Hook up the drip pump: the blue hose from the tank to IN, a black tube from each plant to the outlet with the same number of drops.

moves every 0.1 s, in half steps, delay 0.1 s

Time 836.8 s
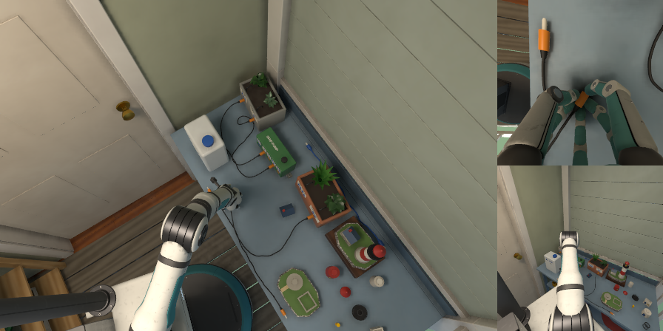C571 R465865338498599517597506477014t500485647i525492647m509512648r491513647l485495647e450713283

Rt500502498i495502498m497496497r502497498l503502498
Rl505502498
Ri496501499l504502499
hold
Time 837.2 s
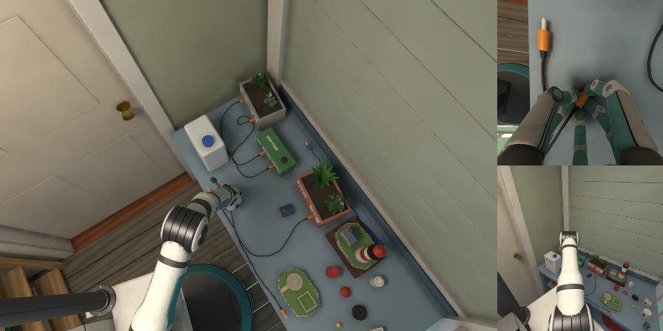C571 R465865338498599517597506477013t500486647i524492647m508511647r491513646l486495647e450713283

hold
R498496498t500504498i494502498m496494497r503496498l506502497
R498490498t500510495i486504494m492488492r508489493l513505492
R498484498t500516491i478507488m486481485r512482486l521508485
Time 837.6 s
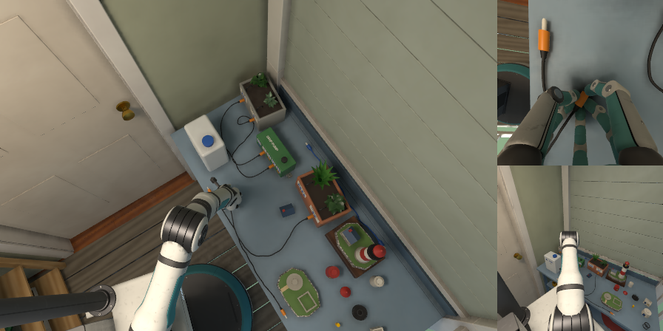C571 R465865338498599517597506477012t500486646i524492647m508511647r492513646l486495647e450712283

R499478496t500513492i482506490m488483487r510485489l518507488
R501474496i482506490l517506489
R500472498
R498472498
